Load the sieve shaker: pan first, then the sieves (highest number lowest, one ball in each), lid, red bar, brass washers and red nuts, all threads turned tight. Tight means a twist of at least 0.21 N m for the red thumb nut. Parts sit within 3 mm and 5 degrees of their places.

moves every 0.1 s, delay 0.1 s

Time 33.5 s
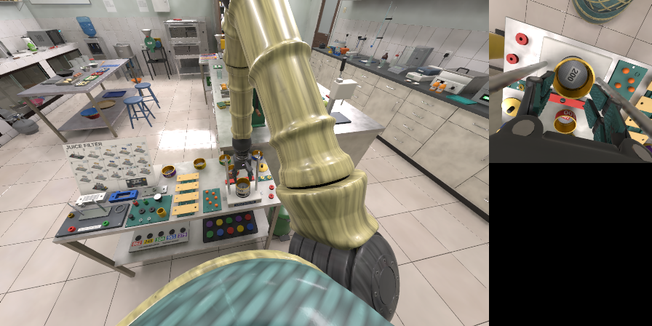C544 R496660397500600500402500482055e500488361 E459544

R482502533e482513504
R477505532500502500500e477517504
R473509530e477520506
R469511526501503500500e476521505
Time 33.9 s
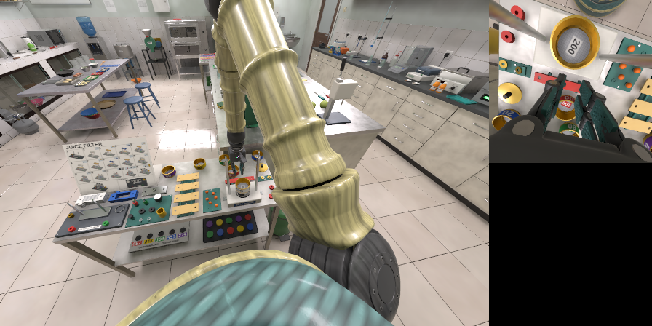C544 R489661411500600500401500484027e493493363 E459544

R466513521501504500500
R463515512501504500500
R461517503500505500500
R462517495501505500500
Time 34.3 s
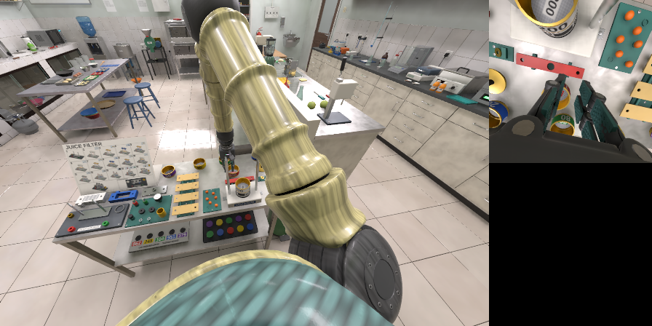C545 R475666420500600500401500489027e481502364 E459544

R462517486501506500500
R465517477501506501500
R467517471500506501500
R471516467500506500500
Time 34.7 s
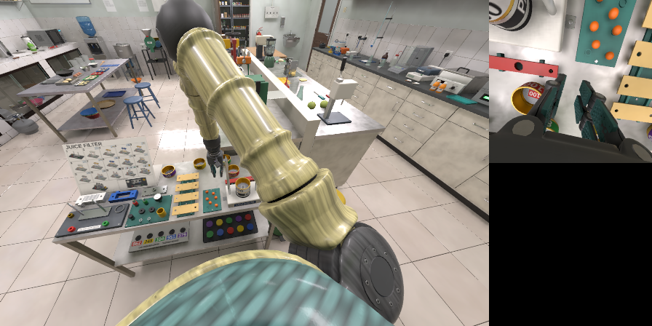C544 R459674415500600500400501497027e468509360 E459544

R475515466500506500500
R479513468500505500500
R484510473500504500500
R489506480500503501500
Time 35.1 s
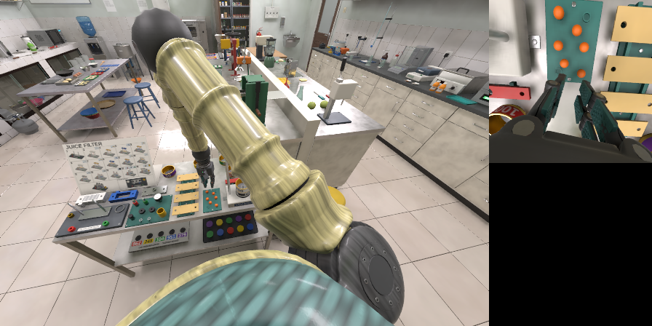C544 R447681401501600500400501506027e458513354 E459544

R496502491
hold
R500500500500500500500
hold
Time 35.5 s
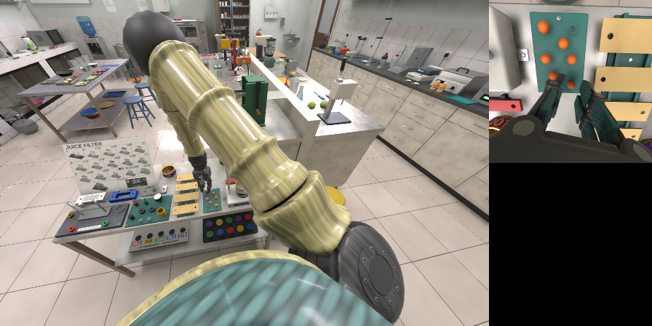C544 R444682396500600500400500509027e456513352 E459544

hold
hold
hold
hold
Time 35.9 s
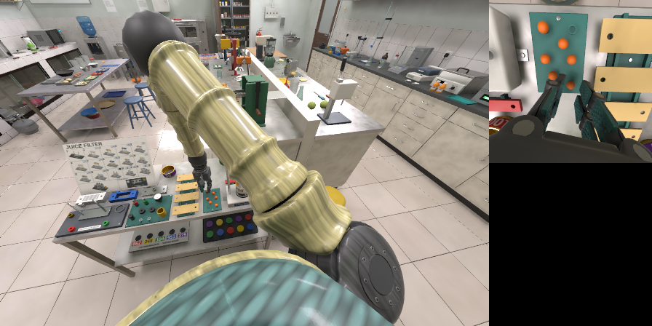C544 R444683396500600500400500509027e456513352 E459544

R499505500
R499511499
R500515499
R501514499
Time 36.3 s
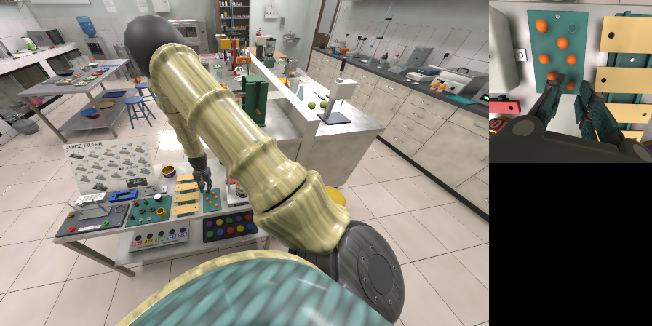C544 R444685396500600500400500509027e455515353 E459544

R501509499
R500505500
hold
hold
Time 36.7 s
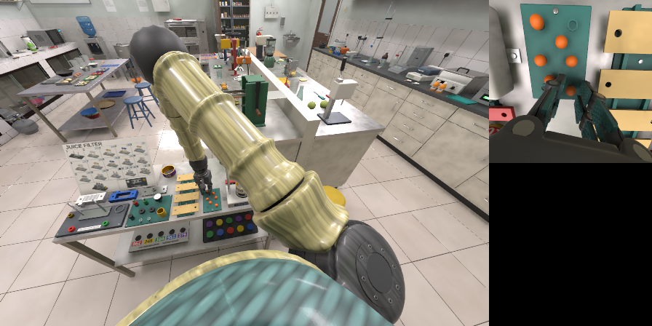C544 R444689395500600500400500509027e455519355 E459544

R500500500500500500473
hold
hold
hold
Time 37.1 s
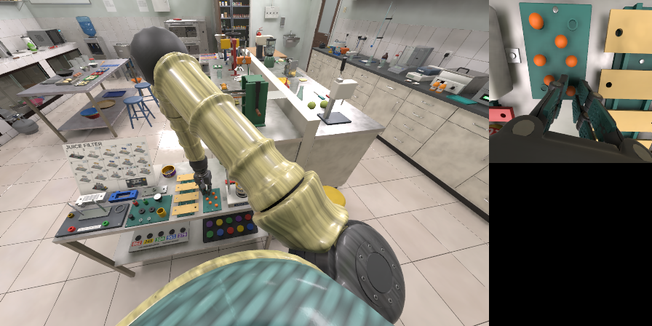C544 R444690395500600500400500509014e455519355 E459544

R500499500
R500495499
R500489499
R500482500
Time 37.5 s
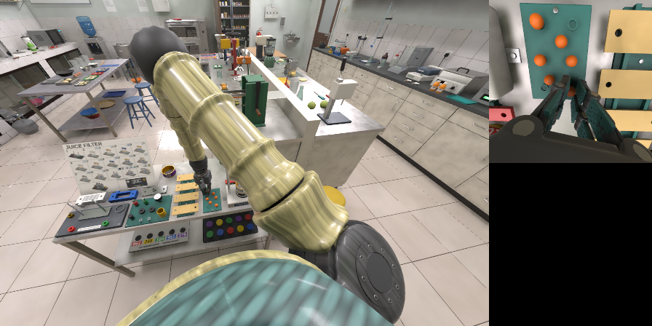C544 R444689395500600500400500509014e455518355 E459544

R501476502
R506473510500499500500
R513473521500497500500
R520473530499496500500
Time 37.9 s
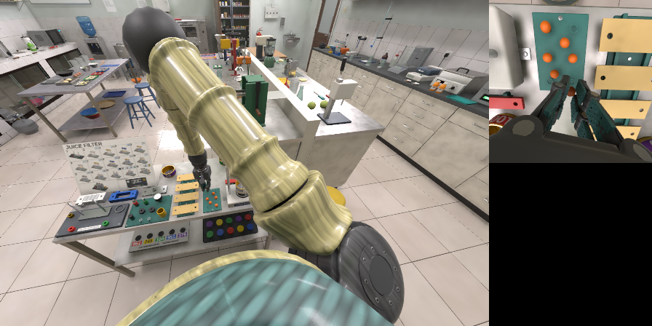C544 R445679397500600501400500508014e457511352 E459544

R525473535499495500500e521485508
R530473536500494500500e524485509
R533473533500494500500e528485511
R537474527500494499500e531484511
